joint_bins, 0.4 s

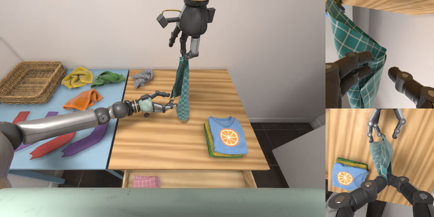R joints 141 14 -121 92 -73 48 144, 521 -78 1185, 0 0 -100, 95 31 0, 0, tips 0 1 139, 23 90 139, 0 15 148, -23 89 139. L joints 52 48 -89 103 9 16 -32, 544 -26 946, 34 -94 -6, 94 34 -2, 24, tips 0 22 145, 23 -19 146, 0 -20 146, -23 -66 147. Torso joints 730. Base. Head 0 54. Camera 128 1 1447, 58 0 -82, 0 -100 0

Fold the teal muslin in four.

128 128 128 128 128 128 128 0 128 128 128 128 128 128 128 128 128 128 128 128 127 125 128 129 128 124 126 50 128 128 128 128 128 128 128 128 128 128 128 128 128 128 128 128 128 128
